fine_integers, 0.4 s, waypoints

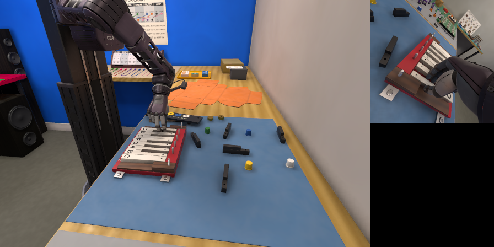R 451 -205 37, 2 1 -100, 20 -98 0, 14, tips 13 25 104, 21 51 106, 5 52 105, -9 35 48, -18 34 44. Base. Camera 772 -749 374, -35 82 -46, 92 39 -2
45102,-20495,3741,-31229,-3153,-390,1431,1264,2481,10443,2089,5111,10587,497,5232,10541,-862,3451,4772,-1800,3380,4356,0,0,0

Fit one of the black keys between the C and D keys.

45563,-20301,5741,-31254,-3035,-406,1693,1260,2447,10443,1992,5504,10588,498,5397,10553,-860,3394,5232,-1806,3282,4771,25,-21,0
